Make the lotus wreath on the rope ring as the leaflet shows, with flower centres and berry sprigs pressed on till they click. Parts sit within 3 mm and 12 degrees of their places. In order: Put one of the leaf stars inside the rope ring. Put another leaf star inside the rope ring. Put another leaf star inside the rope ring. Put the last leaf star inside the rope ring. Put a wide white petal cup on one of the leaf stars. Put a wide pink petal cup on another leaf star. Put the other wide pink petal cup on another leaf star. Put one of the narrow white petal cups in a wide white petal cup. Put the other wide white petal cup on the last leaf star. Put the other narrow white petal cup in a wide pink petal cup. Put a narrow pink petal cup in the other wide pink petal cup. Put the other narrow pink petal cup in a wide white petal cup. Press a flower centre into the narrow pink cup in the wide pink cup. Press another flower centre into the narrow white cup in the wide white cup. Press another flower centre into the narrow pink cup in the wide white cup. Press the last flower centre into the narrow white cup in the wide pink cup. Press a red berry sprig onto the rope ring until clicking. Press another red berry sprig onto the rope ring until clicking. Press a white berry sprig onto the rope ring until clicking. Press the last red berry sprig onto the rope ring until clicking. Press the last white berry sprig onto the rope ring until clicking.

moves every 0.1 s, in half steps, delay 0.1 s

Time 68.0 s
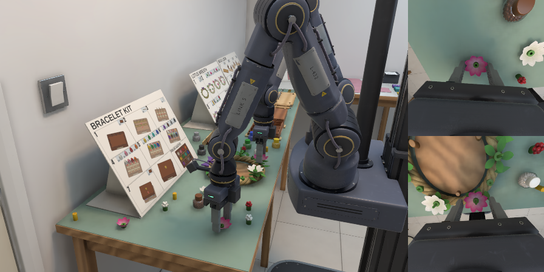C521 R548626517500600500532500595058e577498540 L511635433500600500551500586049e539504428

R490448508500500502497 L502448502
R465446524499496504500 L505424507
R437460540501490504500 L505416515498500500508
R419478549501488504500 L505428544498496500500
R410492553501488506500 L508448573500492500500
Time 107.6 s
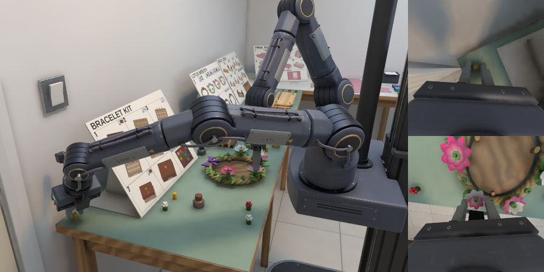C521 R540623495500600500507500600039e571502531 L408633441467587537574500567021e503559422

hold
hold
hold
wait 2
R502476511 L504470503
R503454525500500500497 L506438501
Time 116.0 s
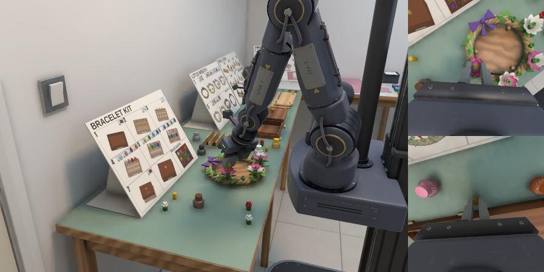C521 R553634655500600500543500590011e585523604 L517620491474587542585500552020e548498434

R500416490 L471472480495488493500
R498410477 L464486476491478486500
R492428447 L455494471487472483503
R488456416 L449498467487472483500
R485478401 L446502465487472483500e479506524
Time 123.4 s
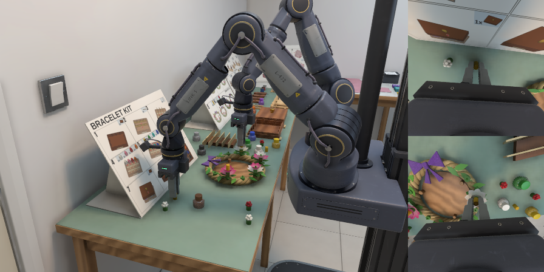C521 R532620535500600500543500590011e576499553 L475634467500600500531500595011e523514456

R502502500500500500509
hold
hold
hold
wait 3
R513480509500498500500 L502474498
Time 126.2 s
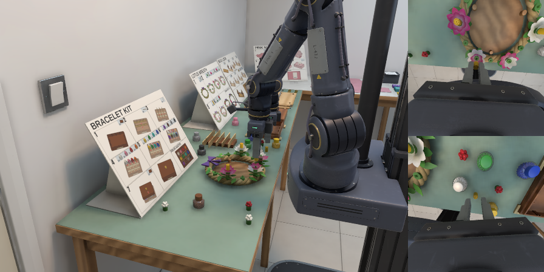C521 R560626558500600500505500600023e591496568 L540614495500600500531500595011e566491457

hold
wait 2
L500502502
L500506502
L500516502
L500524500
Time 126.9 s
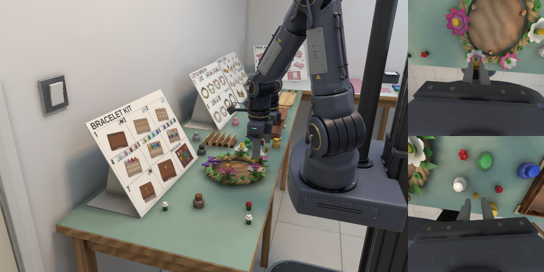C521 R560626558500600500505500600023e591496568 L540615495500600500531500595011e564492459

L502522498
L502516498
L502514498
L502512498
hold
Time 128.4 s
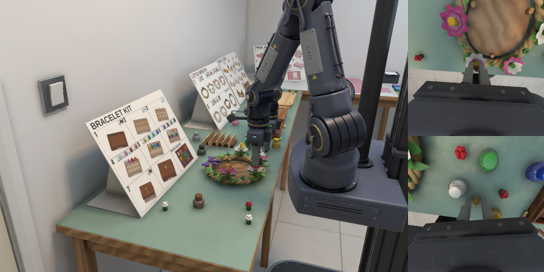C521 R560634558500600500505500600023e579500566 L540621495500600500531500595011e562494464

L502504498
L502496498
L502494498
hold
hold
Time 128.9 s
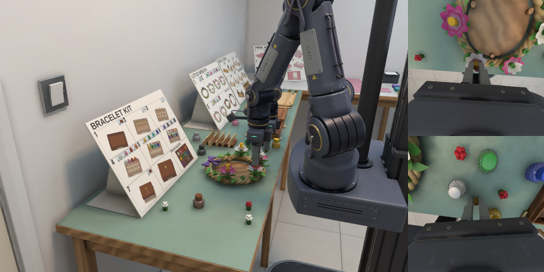C521 R560634558500600500505500600011e580500566 L540620495500600500531500595011e562493464

hold
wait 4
R502502498
hold
hold
R500500498
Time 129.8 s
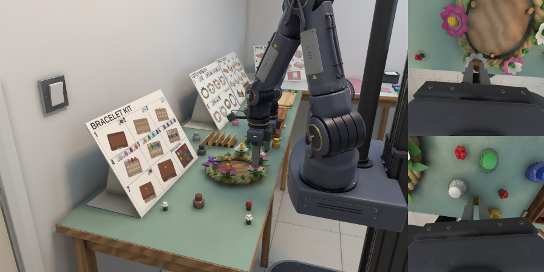C521 R560634558500600500505500600011e580500566 L540620495500600500531500595011e562493464

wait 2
L500500500
L500504500500500500510
L500504500500500500509
hold
L502500498
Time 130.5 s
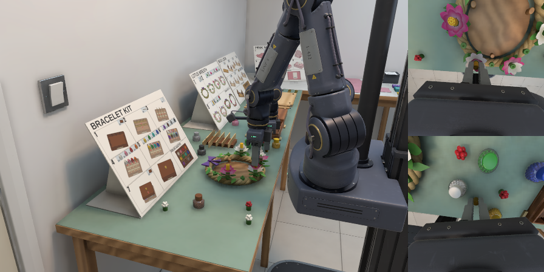C521 R560634558500600500505500600011e580500566 L540621495500600500531500595012e562494464

hold
hold
hold
R502472500 L498480491500502500509
R500442498 L496464481500506500500
R500418488 L495468473502518500500
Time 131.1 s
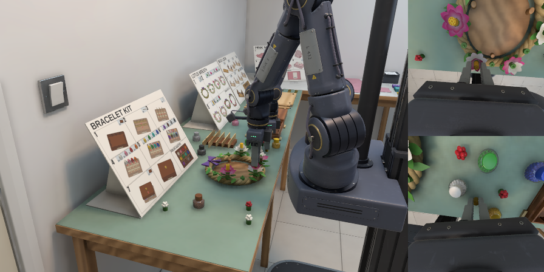C521 R560632558500600500505500600011e583499566 L540620494500600500532500595020e562493462

R495410475 L493482466500532500500
R484430446500500500500 L488494459500536500500
R478460418 L487498451500534500500
R471482398 L484500438500532500500
R470494394 L484500425498526500500
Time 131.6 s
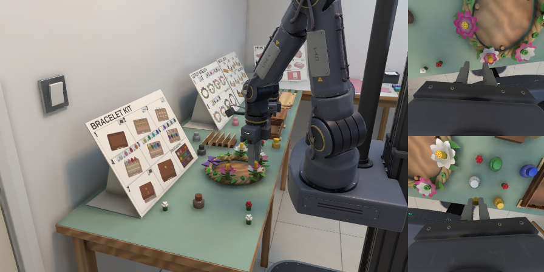C521 R556613544500600500505500600011e599493564 L536615483500600501558499582029e562492445

R472500394 L483500411498514500500
R475502401 L486502399500504502500
R479504420 L487516402
R486506448 L490532416
R493506474 L494542450
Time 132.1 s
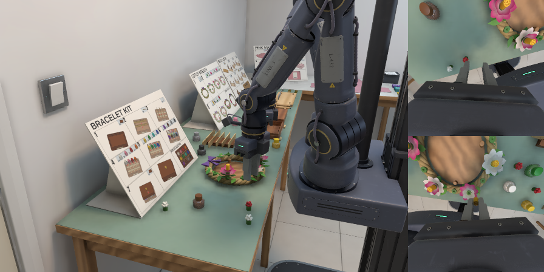C521 R549613521500600501505499600011e587494553 L532617461500600501565499576029e564492432

L498542481
L501526496
hold
hold
L502500500500500500500
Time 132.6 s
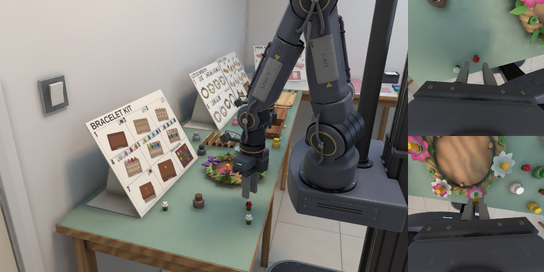C521 R548614517500600500506500600011e585495551 L531625454500600500565500576029e556494437

hold
hold
L502498500
hold
hold
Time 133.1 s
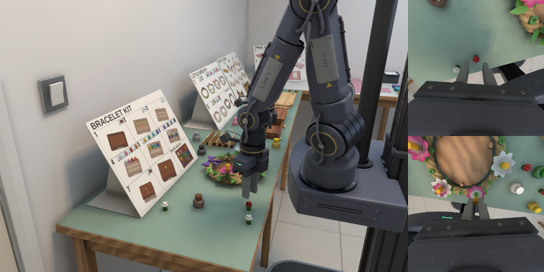C521 R548614517500600500506500600011e585495551 L531625454500600500565500576029e556494437

R502498502
hold
hold
hold
R504514501
R502526500
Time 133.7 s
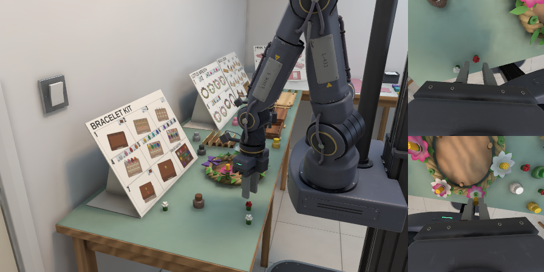C521 R548614518500600500506500600011e585495551 L531625454500600500565500576029e556494437

R502524500
R502518500
R502514500
R502512500
R502508500
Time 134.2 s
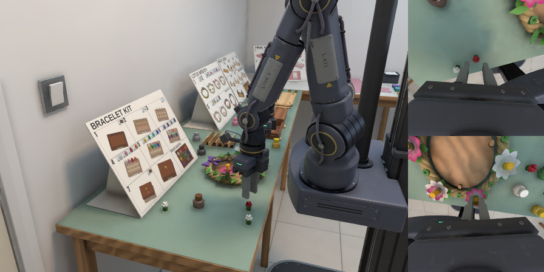C521 R548620518500600500506500600011e579497548 L531625454500600500565500576029e556494437

hold
hold
hold
R502510500 L502514502
R502516500 L502530502
R502516500 L502534500
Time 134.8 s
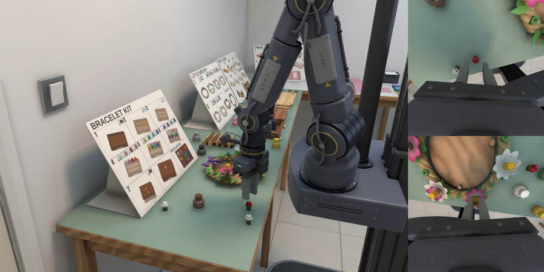C521 R548621518500600500505500600011e579497547 L531628454500600500565500576029e551495441

L502530500
L502526500
L502522500
L502512500
hold
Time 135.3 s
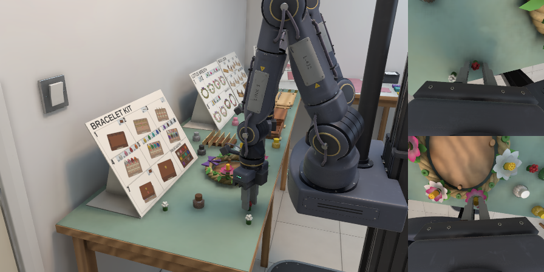C521 R548621518500600500505500600011e579497547 L531635454500600500565500576029e542499447

L500498500
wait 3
L500498500
hold
L500498502
hold
hold
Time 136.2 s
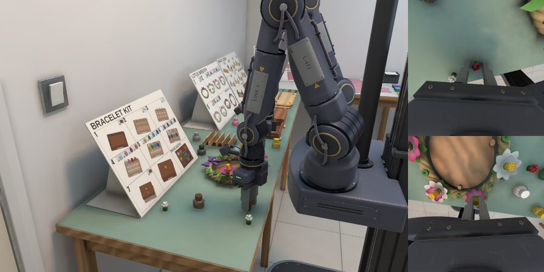C521 R548621518500600500505500600011e579497547 L531635454500600500565500576029e542499447

hold
R502504500 L500500500500500500471
R502496500
R502494500
hold
L504498499
hold
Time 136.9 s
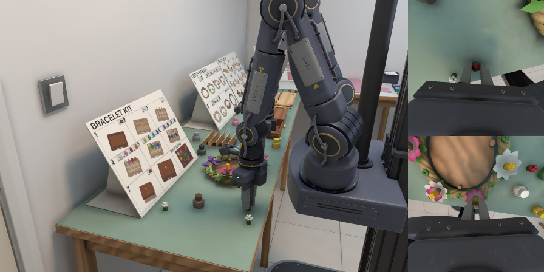C521 R548620518500600500505500600011e580497548 L531635454500600500565500576018e543499446

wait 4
L502500500
hold
hold
R502502500
R502504500500500500510
R502502500500500500509 L502500500
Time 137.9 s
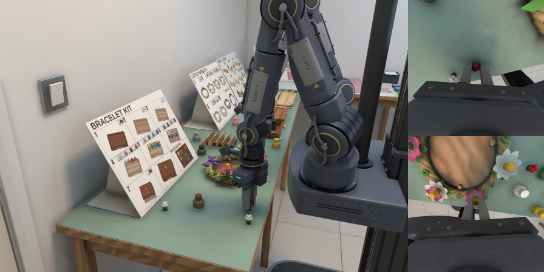C521 R548621518500600500505500600011e579497548 L531635454500600500565500576018e543499447

R502500500
hold
hold
hold
hold
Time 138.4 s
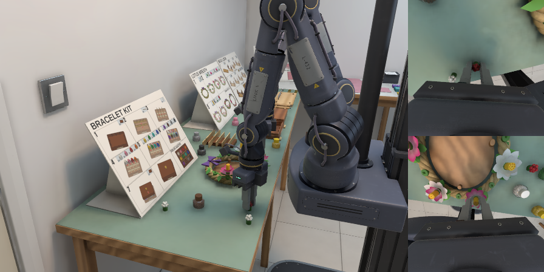C521 R548621518500600500505500600020e579497548 L531635454500600500565500576018e542499447

hold
R498482512500500500509 L502474500
R495466524500504500500 L502446500
R495470525500518502500 L501422506
R493484527500528502500 L495412517
R492492531500534500500 L478428540498498500500
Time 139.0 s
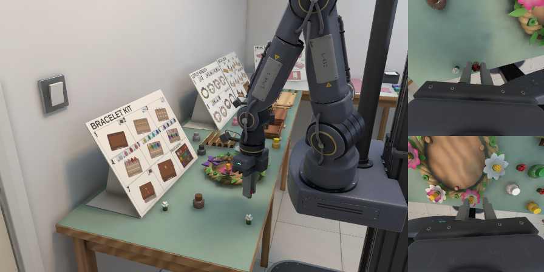C521 R546615523500600500517500599029e585495552 L530620456500600500565500576018e561493433

R491496537500536500500 L462452568498496500500
R487498542500536500500 L452478584500496500500e473498564
R487498542500534500500 L452494588502496500500
R489498543502534500500 L452498588502496500500
R489500543502536500500 L452500586500496500500
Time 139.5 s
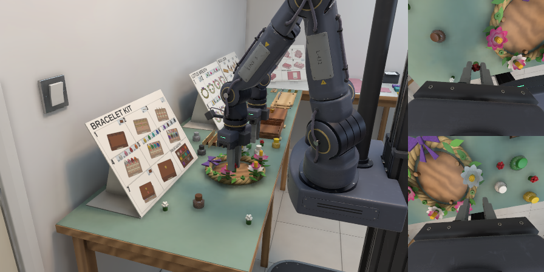C521 R543615533500600500546500589029e586495555 L519614475500600500562500578018e558493444

R487500542500536500500 L452500588500496500500
R487498542500534500500 L455500583502496500500
R489498543500536500500 L465504564
R490500541500536500500 L477506542
R488502538502534500500 L490504520
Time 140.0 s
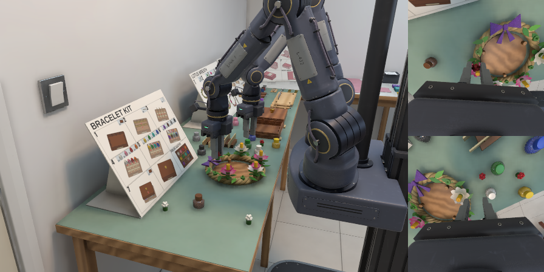C521 R539615546500600500576500565029e587495558 L507614497501600500560500580018e548498463

R489506535502532500500
R491518533500530500500
R492530531500524502500 L502498498500498500500
R496538520500514502500
R498538508
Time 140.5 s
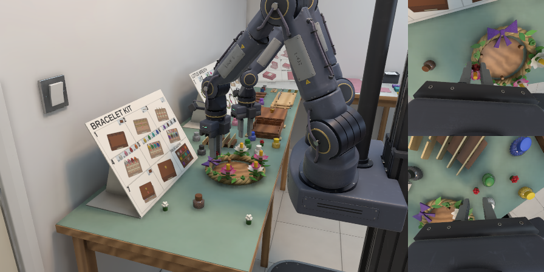C521 R537620554500600500589500546029e583497559 L507615497500600500559500580018e548498463

R502524502
hold
hold
hold
L500500498
hold
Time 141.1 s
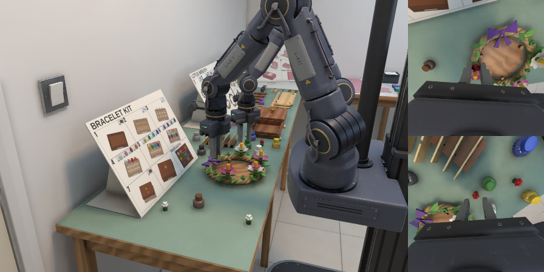C521 R537625555500600500589501545029e578499559 L507615497500600500559500580018e548498463

R500498498
hold
R500498498
R500500498
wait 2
L502522500
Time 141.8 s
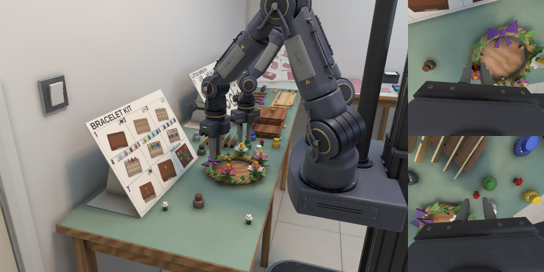C521 R536625555500600500589501545029e578499558 L507615497500600500559500580018e548498463

L502544500
L500546500
L500534500
L502524500
L502516500
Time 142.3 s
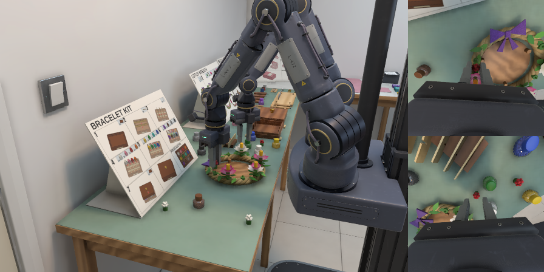C521 R536625555500600500589501545029e578499558 L507624497501600500559500581018e542503469

L502514498
L502512498
hold
hold
hold
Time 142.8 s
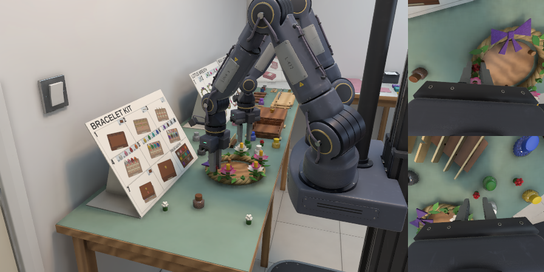C521 R536625555500600500589501545029e578499558 L507627497500600500559500580018e541504470

hold
R502514500 L502508498
R502530500 L502516498
R502534500
R500530500
R500526500
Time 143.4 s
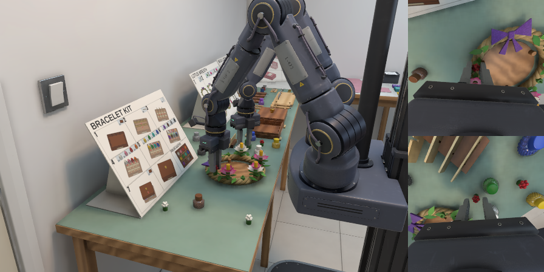C521 R536631555500600500589500545029e573502558 L507628497500600500559500580018e540504470

R500522500
R502514500
hold
R502498498
hold
R502498498500500498471
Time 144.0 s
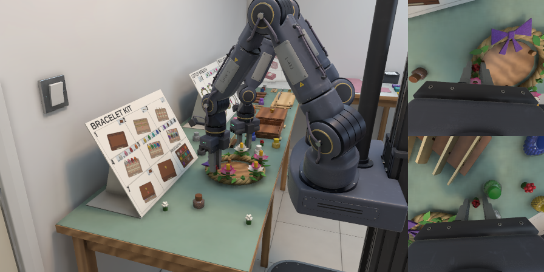C521 R536635555499600500589501545029e568505558 L507628497500600500559500580018e540504470

L502504498
R500498500 L502496498
L502494498
hold
L502496500
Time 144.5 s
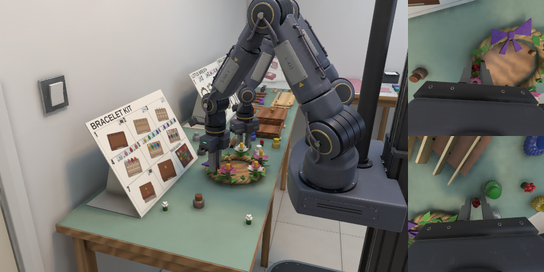C521 R536635555501600500589500545019e568505558 L507627497500600500559500580018e541504470

hold
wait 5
L502496498
hold
hold
hold
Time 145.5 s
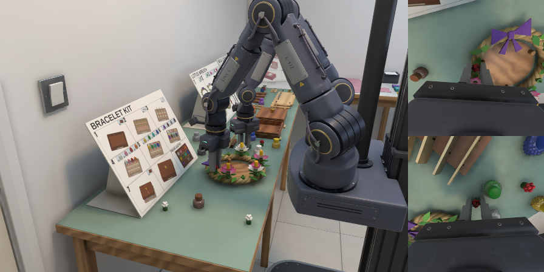C521 R536635555500600500589500545018e568505558 L507627497500600500559500580018e541503470

L500502500
L500504500500500500510
L502502498500500500509
hold
hold
hold
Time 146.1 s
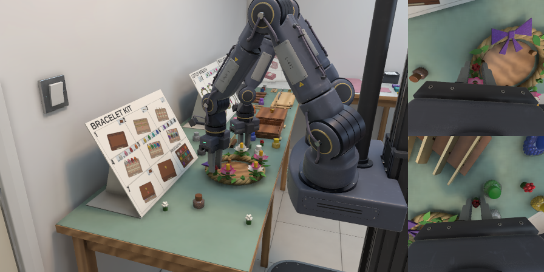C521 R536635555500600500589500545018e568505558 L507628497500600500559500580027e541504470

hold
R500474498 L503474496
R500446498 L506450491
R505422493 L515440466500496500500
R507414483 L525446438500490500500
R511430453502498500500 L533468419500486500500
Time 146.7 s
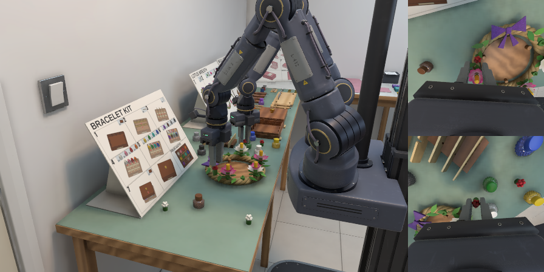C521 R537622554500600500589500545018e582497558 L509617492500600500558500582027e549497459

R517452426502496500500 L537488407500486500500
R522478413500494500500 L536498403500486500500
R522494411498494500500 L537500405500484500500
R519502426 L540500404500484500500
R514506450500498500500 L538498402498486500500
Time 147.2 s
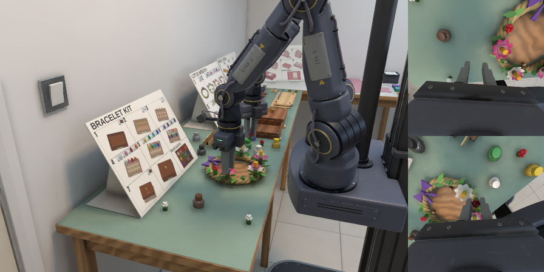C521 R540613536500600501587500549018e588494551 L517615469500600501547499588027e556493444

R509504477 L537498405498486500500
R503502495 L537502407498484500500
R502500500 L536518413498486500500
L529534426498488500500
L517542455
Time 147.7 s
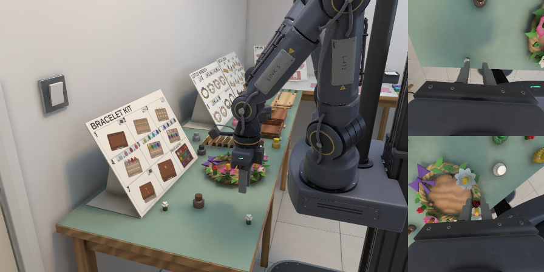C521 R542614529500600501587500549018e587494547 L527616444500600501534499594027e567493426

L508542481
L501524496
hold
L502498500
hold
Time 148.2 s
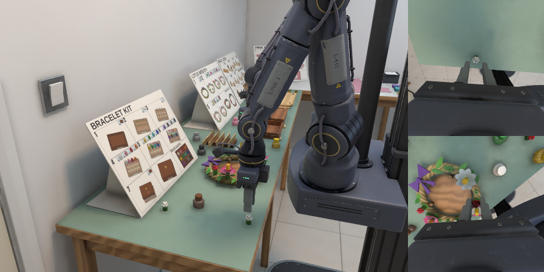C521 R542614529500600500587500549018e587494547 L529625437500600500531500595027e559494431

hold
hold
hold
R502500502
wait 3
R504522501
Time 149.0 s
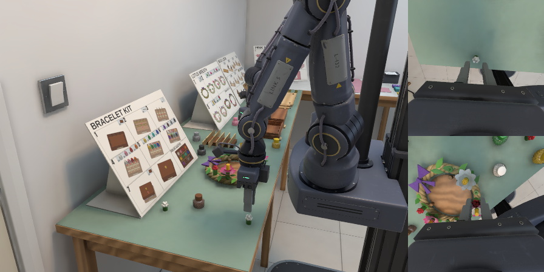C521 R542615529500600501587500549018e586494547 L529625437500600500531500595027e559494431

R504546501
R502546498 L502500500
R502536498
R502524500
R502516500
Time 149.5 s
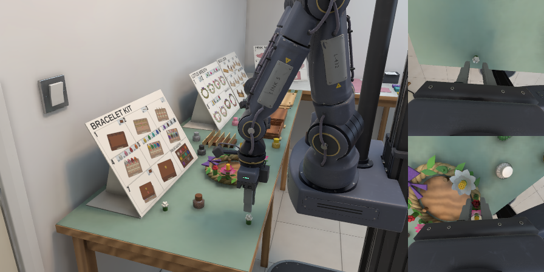C521 R542625529500600501587500549018e578497544 L529625437500600500531500595027e559494431

R502514500
R502512500
hold
hold
R504508501 L502514500
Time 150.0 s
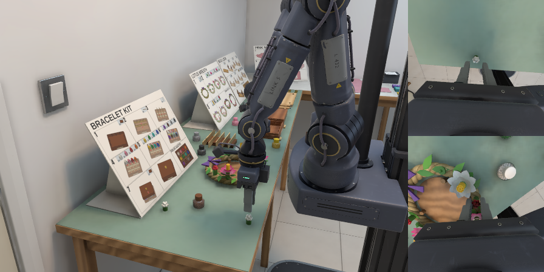C521 R542627529500600500587500549018e575499542 L529625437500600500531500595027e559494431

R504516501 L504530499
L504536499
L502532500
L500526502
L500522502
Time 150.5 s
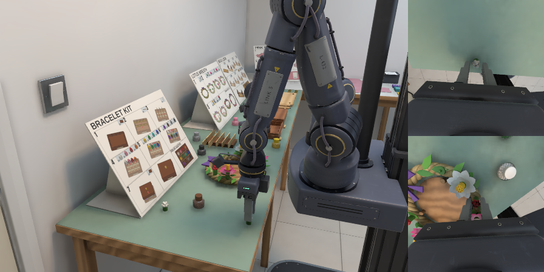C521 R542628529500600500587500549018e575499542 L529633437501600500531500595027e548497435

L500512500
hold
hold
hold
R502504500 L502498500500500502473
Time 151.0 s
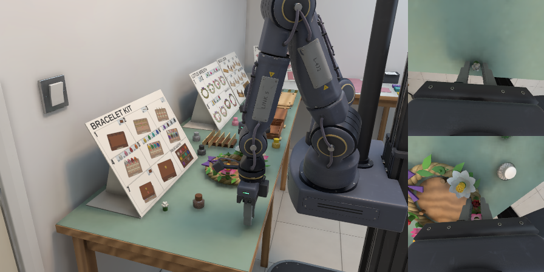C521 R542628529500600501587500549018e575499542 L529635437500600500531500595027e543499436

R502496500
R502494500
hold
hold
hold
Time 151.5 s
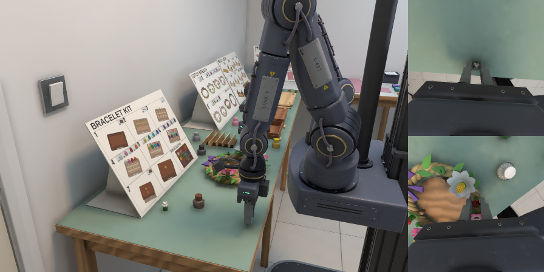C521 R542627529500600501587500549018e575499542 L529635437500600500531500595018e544499436

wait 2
R502500500
R502504500500500500510
R502502500500500500509
R502500500
hold
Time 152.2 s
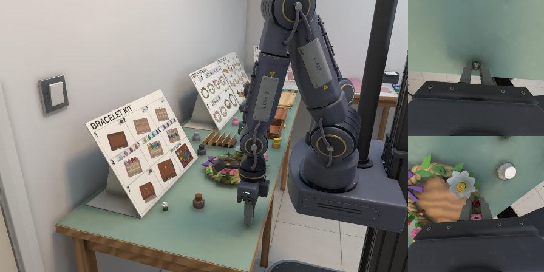C521 R542628529500600501587500549027e575499542 L529635437500600500531500595018e544499436

hold
hold
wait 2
R503472505 L502472500
R504446509498498500503 L502442502
R509444516498488502500 L504416513
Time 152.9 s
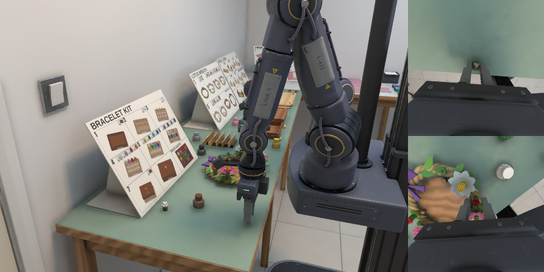C521 R542624530500600501587499550027e577498543 L529631437500600500531500595018e547498436

R509460524500478500500 L499410524500500498500
R509476524502470500500 L496430552
R506486520500466500500 L492458582
R508492522500464500500 L488480600e478494538
R507494524500462500500 L491492608
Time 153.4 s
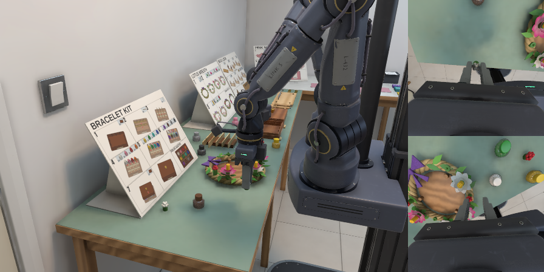C521 R544616535500600500572500570030e587494552 L528614451500600500531500595018e569493426

R509496524500464500500 L493498607
R511498525500464500500 L497500606502498500500
R511498527500464500500 L503500595502484500500
R511498527500464500500 L509500579502470500500
R511498527500462500500 L513500568502464500500
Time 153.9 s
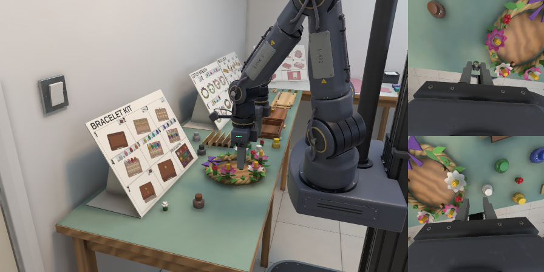C521 R547615543500600500540500592030e592494560 L527613480500600499520501598018e561492449

R511500527502464500500 L514500552502466500500
R511500527502464500500 L513504537502476500500
R511498527500464500500 L511506525500488500500
R511498527500464500500 L505504513500494500500
R511498527500462500500
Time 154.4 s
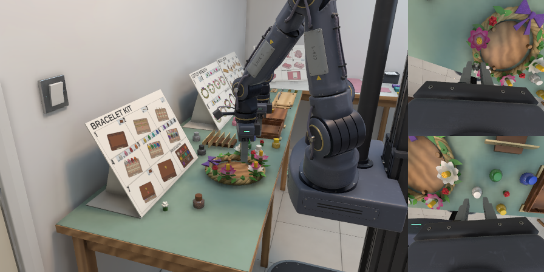C521 R550615551500600500506500600030e596495566 L530614490500600500500500600018e562492457

R509500526500462500500
R511500527500464500500 L502498498
R511498527500464500500
R511498527502462500500
R511500527502464500500
